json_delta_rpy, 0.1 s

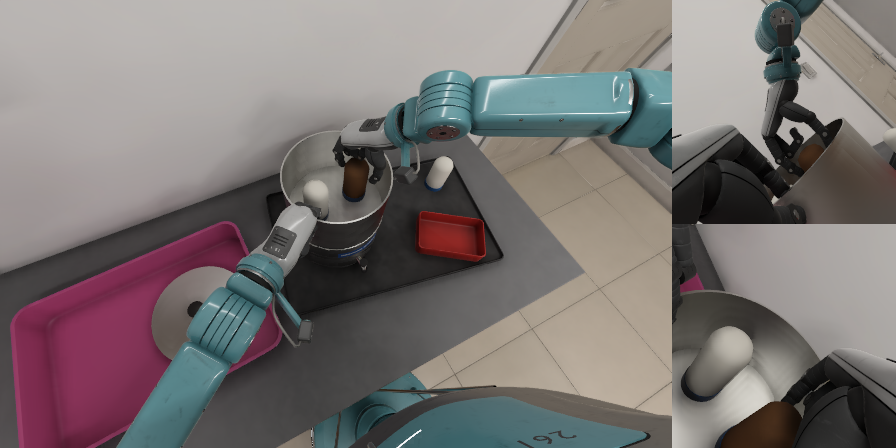R 544 -51 231, 0 -1 -100, 79 61 -1, 36, tips 15 12 124, 15 82 126, 6 44 68. L 456 63 240, 46 -40 -79, -60 52 -61, 0, tips 16 -40 123, 16 -55 125, 7 -45 63. Base. Camera 227 112 707, 41 -16 -90, -32 -95 2

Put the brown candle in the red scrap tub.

{"right": {"position": {"x": -0.1, "y": 0.4, "z": -0.4}, "rotation": {"roll": -0.3, "pitch": 0.0, "yaw": -11.1}, "grip": 0.36, "middle": {"middle_x": 0.0, "middle_y": 0.3, "middle_z": 2.2}}}
